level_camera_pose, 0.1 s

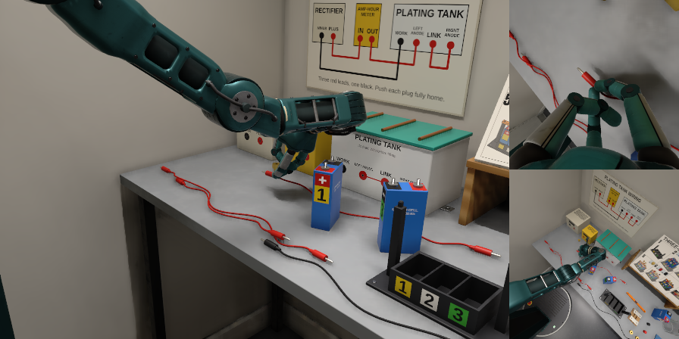R 52 383 1002, -37 88 28, 71 47 -53, 14, tips 0 29 105, 8 5 150, -5 3 151. Base. Camera 437, 0 35 94, 100 0 0
R513596500463588528571547447014t500500500i500500500m500500500 B500500500

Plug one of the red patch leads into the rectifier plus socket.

R513595500462588528570547447000i494496496m506497497
